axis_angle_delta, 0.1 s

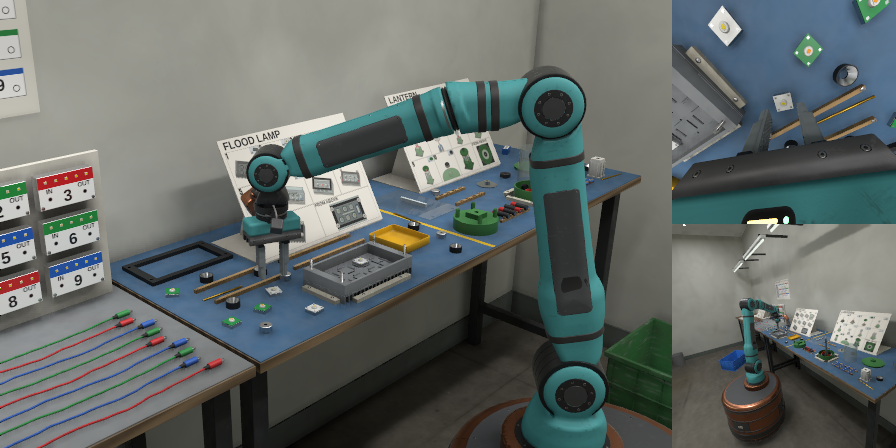R 574 368 53, 0 0 -100, 40 92 0, 36. Base. Camera -509 1401 730, 62 -70 -36, -75 -66 1

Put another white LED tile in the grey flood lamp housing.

position: 0.1 -0.1 -1.2; gripper: 4.0
